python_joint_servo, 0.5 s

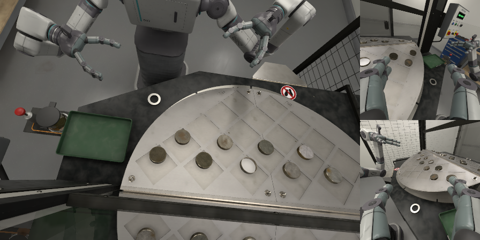R joints 52 36 -3 112 -76 79 -118, 525 -133 335, 23 94 -24, 97 -24 -3, 117, tips 0 -67 147, 12 67 148, -12 67 148. L joints 33 52 43 127 -80 87 -85, 440 321 395, 75 -61 -27, -59 -79 17, 120, tips 0 68 147, 12 -69 148, -12 -69 148. Torso joints 151. Camera 895 100 880, -32 7 -94, -10 99 11
right.servo_j([0.914, 0.621, -0.050, 1.956, -1.333, 1.384, -2.061])
right.gripper.move(0.117)
right.move_thumb(0.000, -0.067, 0.147)
right.move_index(0.012, 0.067, 0.148)
right.move_middle(-0.012, 0.067, 0.148)
left.servo_j([0.573, 0.902, 0.758, 2.224, -1.388, 1.518, -1.476])
left.gripper.move(0.120)
left.move_thumb(0.000, 0.068, 0.147)
left.move_index(0.012, -0.069, 0.148)
left.move_middle(-0.012, -0.069, 0.148)
torso.move(0.151)

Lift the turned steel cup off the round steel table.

right.servo_j([1.090, 0.661, -0.240, 1.953, -1.510, 1.383, -1.754])
right.gripper.move(0.114)
right.move_thumb(0.000, -0.064, 0.146)
right.move_index(0.012, 0.064, 0.147)
right.move_middle(-0.012, 0.064, 0.147)
left.servo_j([0.531, 1.005, 0.586, 2.092, -1.607, 1.420, -1.565])
left.gripper.move(0.111)
left.move_thumb(0.000, 0.063, 0.146)
left.move_index(0.012, -0.062, 0.147)
left.move_middle(-0.012, -0.062, 0.147)
